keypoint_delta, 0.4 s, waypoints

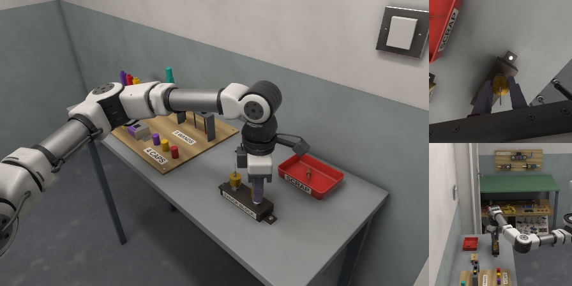R 69 503 528, -1 100 0, -5 0 -100, 27. Base. Camera 566, -3 57 82, 100 5 0

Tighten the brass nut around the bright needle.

R500501502500501507503501489 B500500500
